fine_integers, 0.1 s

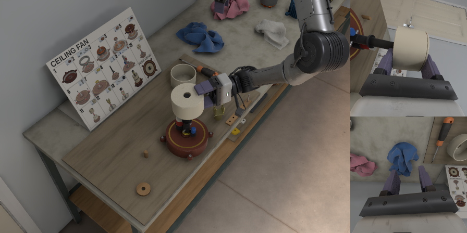R 60 -56 248, 0 0 -100, 67 74 0, 45. L 306 371 230, 99 8 -8, 8 1 100, 64. Base. Camera 615 1105 1105, -19 -60 -78, -96 30 0
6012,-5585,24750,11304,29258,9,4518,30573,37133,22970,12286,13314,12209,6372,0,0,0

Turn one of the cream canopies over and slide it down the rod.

6039,-5592,24778,11306,29259,16,4519,30572,37132,21371,12290,13314,12217,5372,4,1,0
